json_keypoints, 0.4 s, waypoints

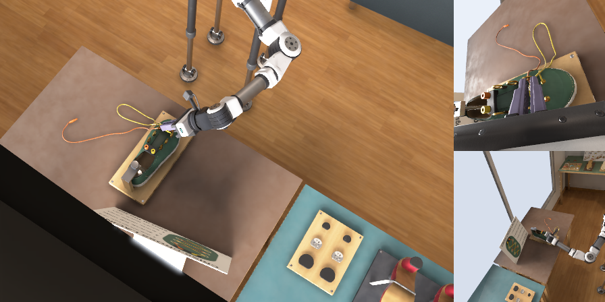R 767 109 104, 28 -71 -65, -90 5 -44, 5. Base. Camera 1322 504 1699, -34 -10 -93, -48 87 8
{"arm": {"points": [734.2, 194.3, 181.4, 778.7, 108.3, 109.4, 756.0, 109.6, 98.2]}, "base": [0.0, 0.0, 0.000]}

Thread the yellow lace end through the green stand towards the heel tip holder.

{"arm": {"points": [739.5, 197.0, 179.4, 782.7, 111.6, 106.3, 764.4, 112.5, 97.3]}, "base": [-0.3, 0.2, 0.000]}
